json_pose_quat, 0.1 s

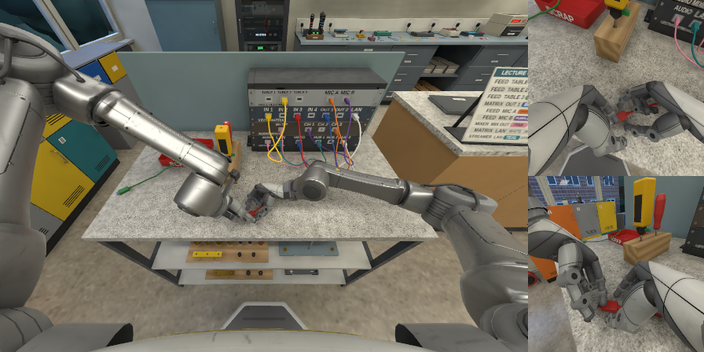R 447 39 879, -39 51 -77, 80 61 0, 19, tips 15 26 134, 17 76 135, 7 47 80, -11 43 72. L 417 50 898, -10 -68 -73, -66 -51 56, 17, tips 15 -27 134, 16 -73 135, 7 -47 80, -11 -43 71. Base. Head 0 48. Camera 134 0 1411, 67 0 -74, 0 -100 0
{"right": {"position": [0.447, 0.039, 0.879], "rotation": [0.303, -0.417, -0.843, -0.150], "gripper": 0.019, "thumb": [0.015, 0.026, 0.134], "index": [0.017, 0.076, 0.135], "middle": [0.007, 0.047, 0.080], "ring": [-0.011, 0.043, 0.072]}, "left": {"position": [0.417, 0.050, 0.898], "rotation": [0.358, 0.864, -0.345, 0.084], "gripper": 0.017, "thumb": [0.015, -0.027, 0.134], "index": [0.016, -0.073, 0.135], "middle": [0.007, -0.047, 0.080], "ring": [-0.011, -0.043, 0.071]}, "base": [0.000, 0.000, 0.000], "head": [0.001, 0.836]}

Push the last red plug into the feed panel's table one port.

{"right": {"position": [0.446, 0.041, 0.873], "rotation": [0.304, -0.418, -0.843, -0.151], "thumb": [0.015, 0.025, 0.134], "middle": [0.007, 0.047, 0.081]}, "left": {"position": [0.417, 0.049, 0.897], "rotation": [0.358, 0.864, -0.344, 0.083], "gripper": 0.019, "thumb": [0.014, -0.026, 0.134], "index": [0.015, -0.078, 0.136], "middle": [0.006, -0.047, 0.081]}, "head": [0.001, 0.833]}
